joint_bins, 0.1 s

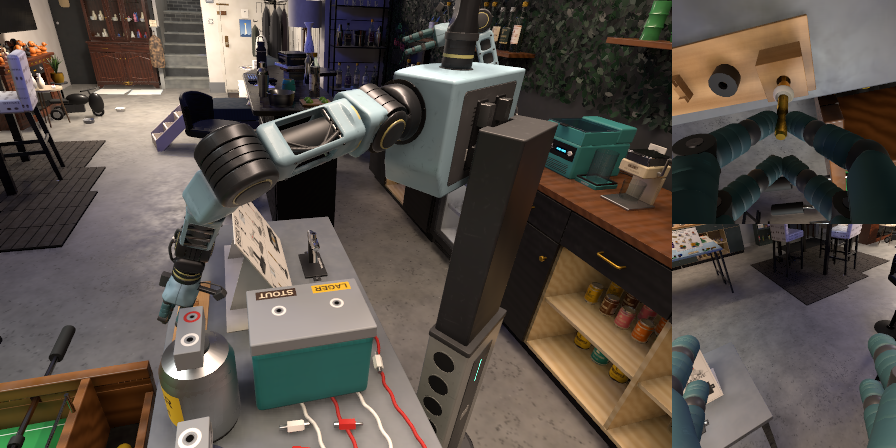R joints 11 58 49 118 95 -88 85, 434 -397 638, 83 44 -35, 45 -89 -7, 112, tips 19 -66 131, 19 66 131, -19 66 131, -19 -66 131. L joints 22 88 -70 96 51 -34 -11, 351 547 101, 25 23 -94, -68 73 0, 2, tips 19 7 130, 19 -11 131, -19 -7 131, -19 4 130. Torso joints 928. Base. Camera -353 790 735, 59 -65 -49, -72 -69 4

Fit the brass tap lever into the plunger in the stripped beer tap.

128 128 128 128 128 128 128 255 128 128 128 128 128 128 128 128 128 128 128 128 131 137 132 138 134 122 124 0 128 128 128 128 128 128 128 128 128 128 128 128 128 128 128 128
